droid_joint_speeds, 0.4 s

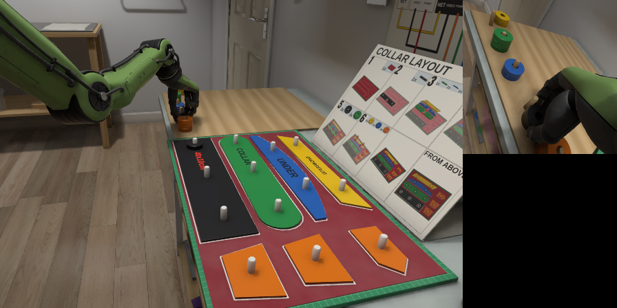R joints 34 14 68 -67 19, 663 -308 34, 0 0 -100, 92 -39 0, 35, tips 15 21 124, 24 70 125, 6 70 126, -10 40 63. Torso joints 712. Base. Camera -251 -634 397, 88 17 -45, 20 -98 3

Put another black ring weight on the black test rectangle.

[0.05, 0.03, 0.27, -0.33, 0.04, 0.79, 0.000, 0.002, -0.001, 0.001, -0.004, -0.002, 0.000, -0.004, -0.003, 0.000, 0.000, -0.010, 0.000, 0.000, 0.000, 0.000]
